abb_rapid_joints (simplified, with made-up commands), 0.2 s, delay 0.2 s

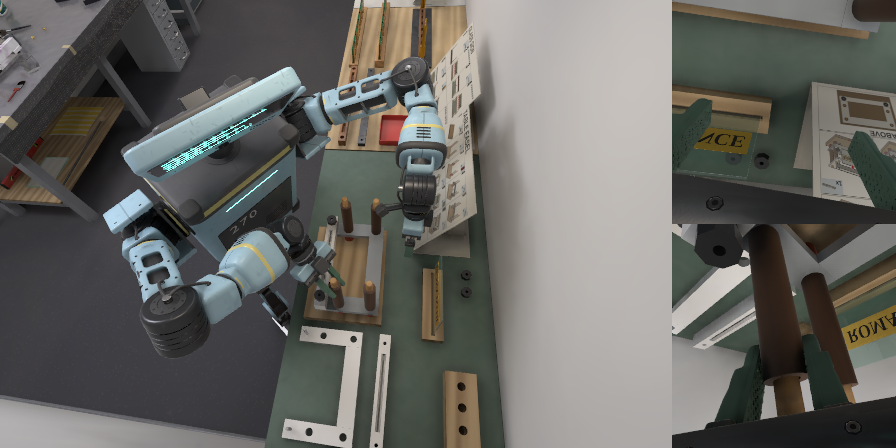R joints 128 13 -110 128 -119 79 -65, 408 -8 209, 64 8 -76, -11 99 0, 30. L joints 132 46 -117 106 -74 79 -95, 458 242 212, 0 0 -100, -51 86 0, 110. Torso joints 487. Base. Camera 703 -197 1084, -42 32 -85, 72 69 -9
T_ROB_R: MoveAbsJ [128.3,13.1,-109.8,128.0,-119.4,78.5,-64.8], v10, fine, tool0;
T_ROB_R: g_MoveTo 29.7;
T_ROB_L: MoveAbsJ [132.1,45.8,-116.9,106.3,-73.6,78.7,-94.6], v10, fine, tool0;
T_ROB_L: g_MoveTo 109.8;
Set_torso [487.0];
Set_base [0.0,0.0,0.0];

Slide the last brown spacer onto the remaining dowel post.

T_ROB_R: MoveAbsJ [128.8,13.1,-109.3,128.6,-118.8,79.0,-64.5], v30, fine, tool0;
T_ROB_R: g_MoveTo 42.8;
T_ROB_L: MoveAbsJ [132.1,46.4,-116.5,105.4,-72.0,79.6,-96.2], v30, fine, tool0;
Set_base [0.0,-0.1,0.0];
